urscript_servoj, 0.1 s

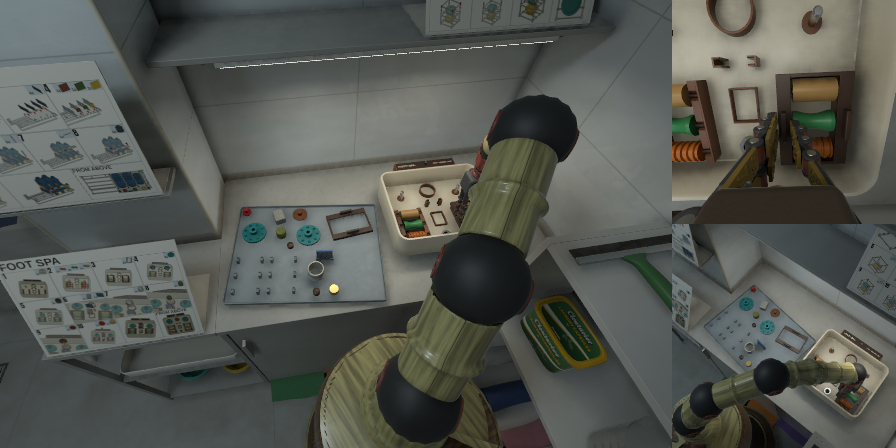R joints 60 32 29 74 0 45 -36, 362 -569 906, 0 1 -100, -41 -91 -1, 17. Torso joints 255. Base. Camera 38 144 1738, 50 -32 -81, -54 -84 0
servoj([1.0464, 0.5506, 0.5130, 1.2901, 0.0070, 0.7893, -0.6341])
rq_move(222)
set_torso([0.255])
set_base([0.000, 0.000, 0.0000])

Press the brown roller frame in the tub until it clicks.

servoj([1.0461, 0.5483, 0.5141, 1.2927, 0.0074, 0.7880, -0.6339])
rq_move(213)
